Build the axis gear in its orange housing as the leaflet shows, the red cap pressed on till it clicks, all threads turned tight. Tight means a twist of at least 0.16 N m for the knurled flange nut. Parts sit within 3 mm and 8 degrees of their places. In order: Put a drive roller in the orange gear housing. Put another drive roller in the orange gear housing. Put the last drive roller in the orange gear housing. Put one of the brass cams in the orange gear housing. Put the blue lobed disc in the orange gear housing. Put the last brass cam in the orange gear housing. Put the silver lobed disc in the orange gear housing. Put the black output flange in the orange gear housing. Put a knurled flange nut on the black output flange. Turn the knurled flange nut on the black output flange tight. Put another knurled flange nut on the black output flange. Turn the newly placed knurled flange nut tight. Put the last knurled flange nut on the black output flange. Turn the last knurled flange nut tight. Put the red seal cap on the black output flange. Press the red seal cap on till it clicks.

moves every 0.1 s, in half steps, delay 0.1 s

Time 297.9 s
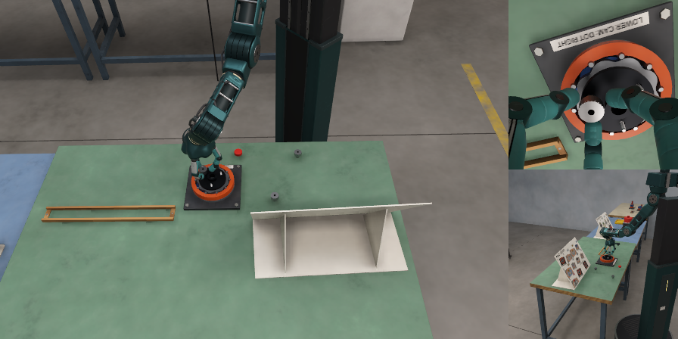C551 R448742453501600500577499436031t500475652i520512653m480512652e481667500

R501500501499384501500
R501500501499384501500
R501500501497386500500
R500500500497390500500
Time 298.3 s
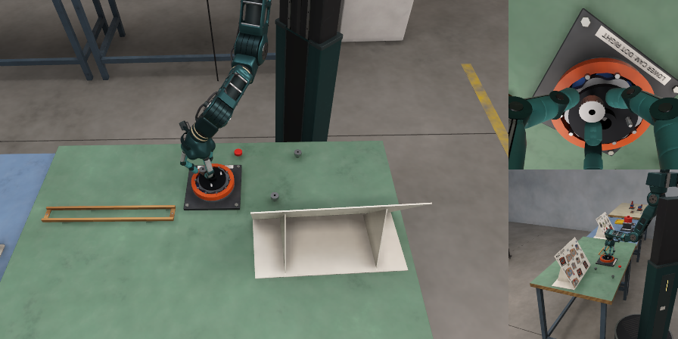C551 R448742454501600501599499517031t500475652i520512653m480512652e487676515

R499500499497404500500
R499500499497424500500
R499500499497456500500
R499500499497484500500
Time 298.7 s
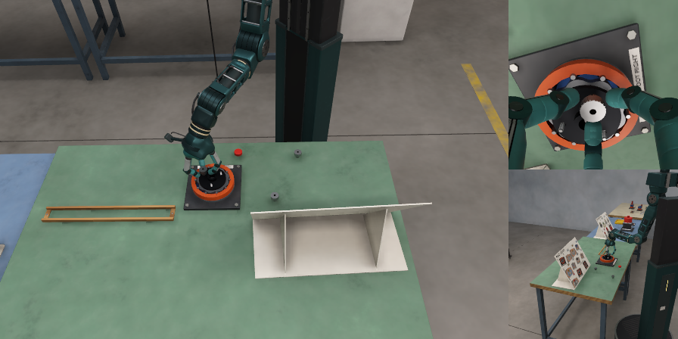C551 R447742453500600501569499573031t500475652i520512653m480512652e488679525

R500500500
hold
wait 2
R500500500500502500500t500505500i496498500m504498500
R501500501500504500500i495497500
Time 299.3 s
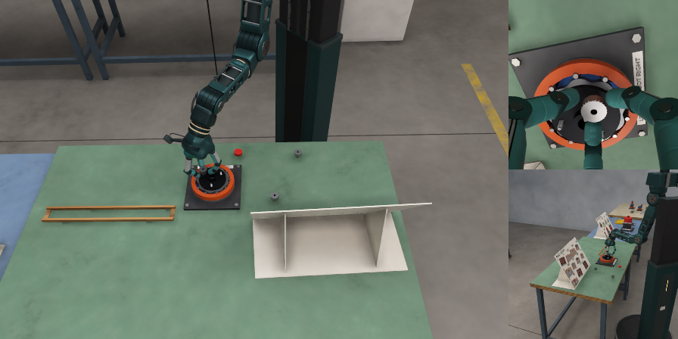C551 R447742453500600500566500575031t500475652i520512653m480512652e488679525

R501500501500506500500t500505500m504498500
R500500500500508500500t500505500i495497500m504497500
R500500500500516500500t500505500i500500499m504497500
R500500500500526500500t500501500i498499499m501500500
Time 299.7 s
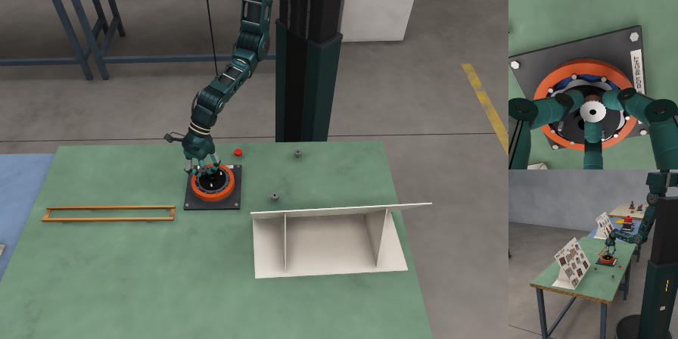C551 R447742453500600500570500572022t500481653i517510653m483510653e488679525

R500502500500546500500t500505497i492495496m507496496
R500502500501566499500t500509495i486492493m511493493
R501500499501588499500t500510495m512493493
R501500499501606501500
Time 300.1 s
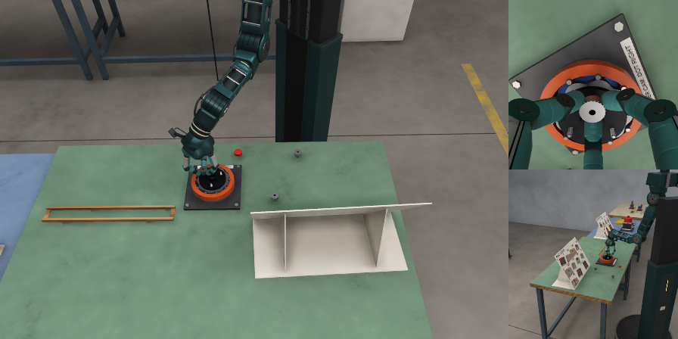C551 R447742454501600500589500545019t500481653i515509652m485509652e488678522

R499498499501614501500t500512495i487492493m513493493
R499498499500616500500t500513494i485491492m515492492
R499498499500616500500m515491491
R499498499500616500500
